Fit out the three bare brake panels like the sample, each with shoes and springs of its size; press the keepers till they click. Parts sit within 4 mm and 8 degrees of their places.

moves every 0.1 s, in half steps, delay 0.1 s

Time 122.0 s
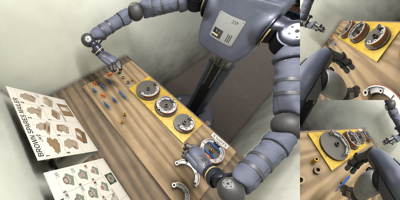C556 R452665412514597481591479463031t515524624i524570625m507570626r490540566l479539559e483603469 L548665286483597515531519407036t515479624i523428625m506428626r490460566l478461559e622613300

Le489528515
Le488530518
Le487526516
Le487524516
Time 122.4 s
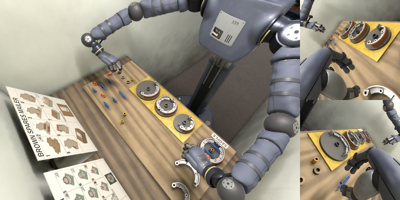C556 R452665412514597481591479463031t515524624i524570625m507570626r490540566l479539559e483603469 L548665286483597515531519407036t515479624i523428625m506428626r490460566l478461559e620618303

Le483522517
hold
hold
Le497506503
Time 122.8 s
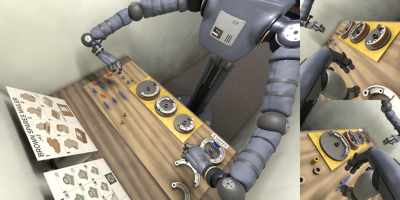C556 R452665412514597481591479463031t515524624i524570625m507570626r490540566l479539559e483603469 L548665286483597515531520407036t515479624i523428625m506428626r490460566l478461559e618622306

hold
hold
hold
L498502505500490500500
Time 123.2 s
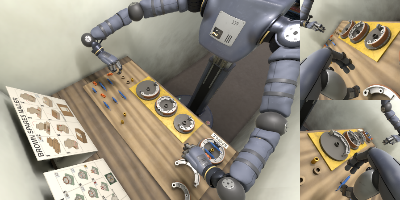C556 R452665412514597481591479463031t515524624i524570625m507570626r490540566l479539559e483604469 L548665286483597515531519407036t515479624i523428625m506428626r490460566l478461559e617623306

L493504509499480498500
L493506514498470494500
L493508514498460494500
L498510507495454493500
